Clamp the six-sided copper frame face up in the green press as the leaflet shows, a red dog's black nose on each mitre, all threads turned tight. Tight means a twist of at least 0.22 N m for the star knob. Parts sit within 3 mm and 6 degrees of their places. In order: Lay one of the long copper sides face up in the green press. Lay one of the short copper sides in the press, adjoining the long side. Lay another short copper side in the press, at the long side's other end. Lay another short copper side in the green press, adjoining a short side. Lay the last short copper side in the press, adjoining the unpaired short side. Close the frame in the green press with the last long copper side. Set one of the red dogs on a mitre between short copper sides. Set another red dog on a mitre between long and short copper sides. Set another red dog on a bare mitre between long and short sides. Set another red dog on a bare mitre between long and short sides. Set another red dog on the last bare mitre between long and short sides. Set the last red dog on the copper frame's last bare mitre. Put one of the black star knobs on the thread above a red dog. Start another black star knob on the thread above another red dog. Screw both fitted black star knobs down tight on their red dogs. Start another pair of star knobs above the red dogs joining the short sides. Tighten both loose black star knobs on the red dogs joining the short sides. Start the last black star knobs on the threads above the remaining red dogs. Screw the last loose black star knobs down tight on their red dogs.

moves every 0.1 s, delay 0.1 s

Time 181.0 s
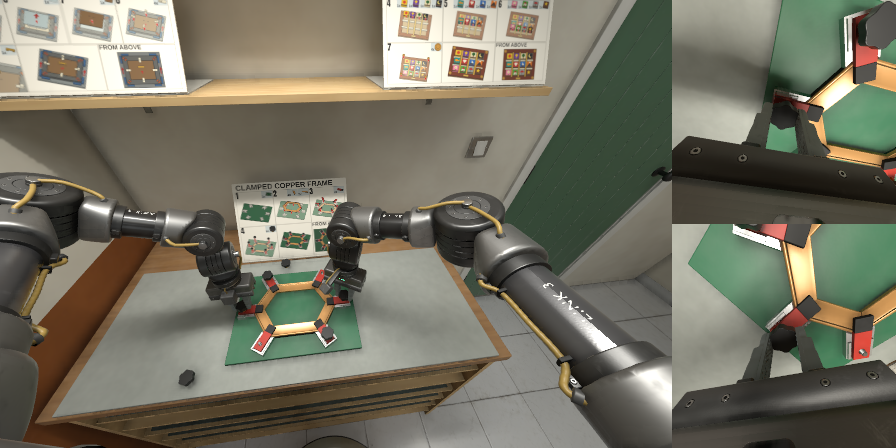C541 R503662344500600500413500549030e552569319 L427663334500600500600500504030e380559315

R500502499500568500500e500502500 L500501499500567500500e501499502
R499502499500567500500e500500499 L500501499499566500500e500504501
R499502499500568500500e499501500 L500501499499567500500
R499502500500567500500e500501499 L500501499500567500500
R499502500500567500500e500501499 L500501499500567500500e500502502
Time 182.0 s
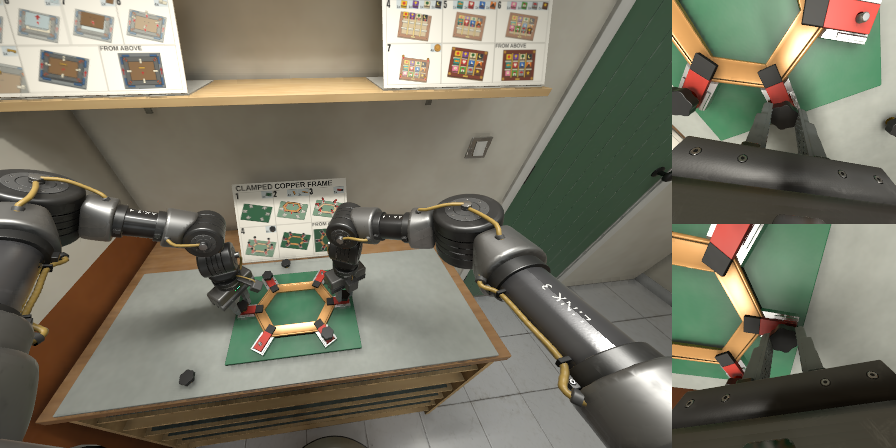C541 R503663344500600500591500542030e552570319 L427663334500600500445500417030e381558316

R499502500500520500500 L500501500500519500500
hold
R500500500
hold
hold
hold
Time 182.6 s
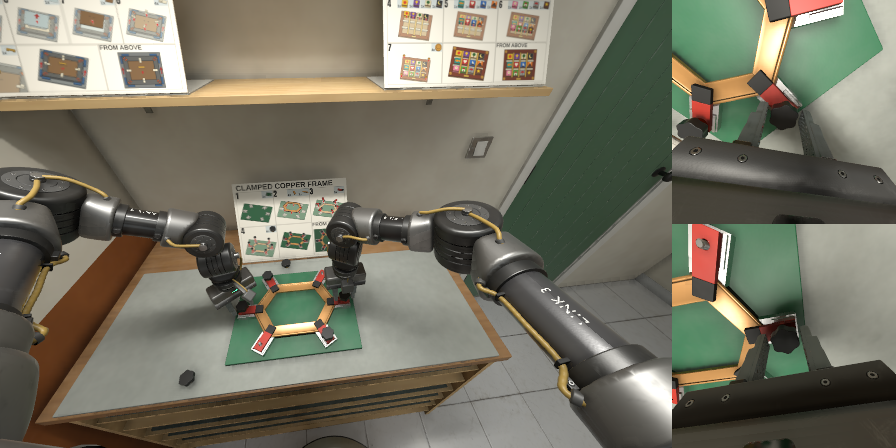C541 R503663344500600500598500519041e553573319 L427663334500600500427500432041e381557316

R501500500500490500500 L500499500500489500500
R500499500500477500500 L500499500500477500500
R500499500500458500500e498488501 L500499500500459500500
R499499500500444500500 L500500500500444501500
R500500499500435500500e496481500 L500500500500435500500
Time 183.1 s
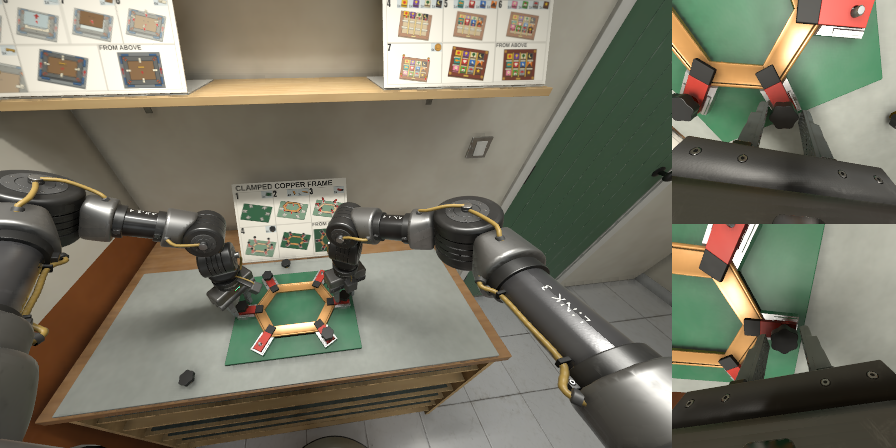C541 R503663344500600500584500554041e552571319 L427663334500600500457500410041e381558315

R500500500500433500500 L500500499500433500500
R501500500500433500500 L500500499500433500500
R500500500500434500500e491481500 L500500500500434500500
R500499500500433500500 L500500500500433500500
R500499499500433500500e496491501 L500500500500433500500
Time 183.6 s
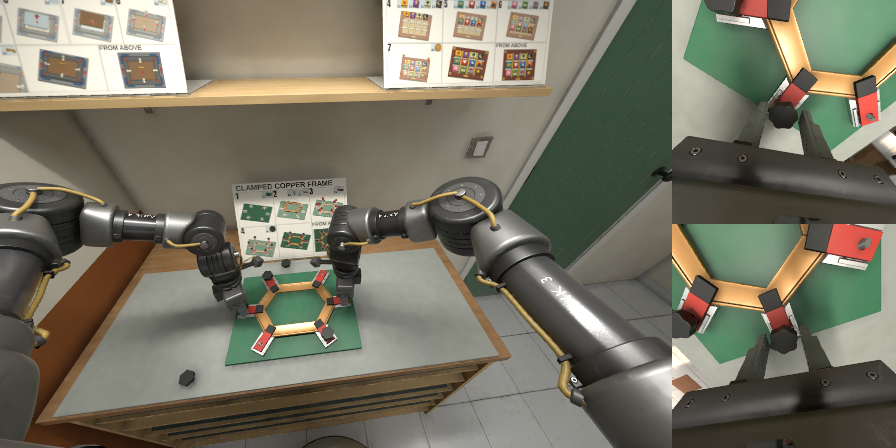C541 R502663344500600500479500598041e548561319 L427663334500600499569499428041e378563314

R501500500500433500500e501501501 L500500500500433501500e500505500
R501500500500434500500e502502501 L501500500500434501500
R501500501500434500500e500500499 L501499500500434501500
R500500500500433500500e499499500 L501500500501433500500
R499500499500433500500e499499501 L500500500501433500500
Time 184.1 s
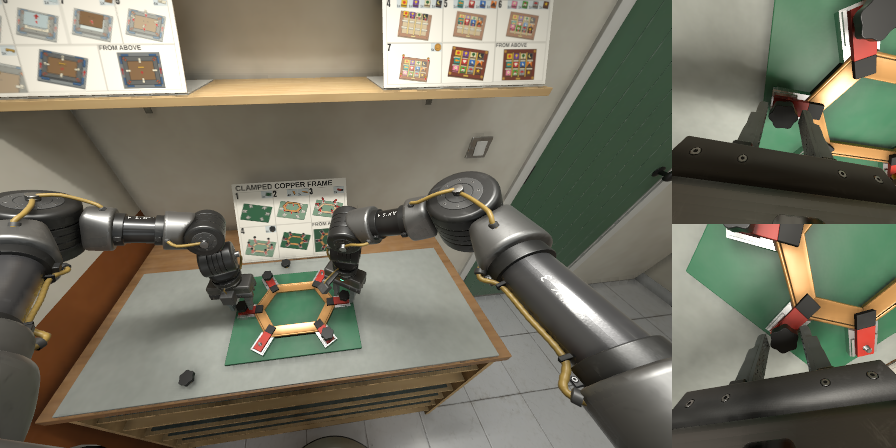C541 R503663344500600500406500535041e548560319 L427663334500600499598500520041e377565313

R499500499500434500500e499499501 L500500499500433500500
R500499500500433500500e500499500 L500500500500433500500
R501500501500433500500e502503500 L500500500500433500500
R501500500500433500500e502502500 L500500500500433500500
R500500500500433500500e500500501 L500499500500433500500
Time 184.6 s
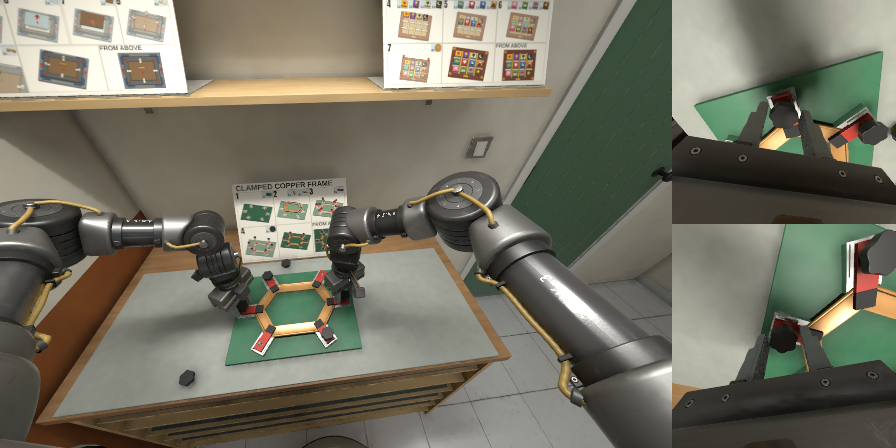C541 R503663344500600500427500431041e548560319 L427663334500600500526500597041e376568312

R500499500500433500500e499497501 L500500499500433500500
R500500500500434500500e500499500 L500500500500434500500e500500500
R500500499500433500500e501501500 L500501500500433500500e502497502
R501500500500436500500e500498500 L501500500500436500500
R501499500500447500500e501499501 L501499500500447500500
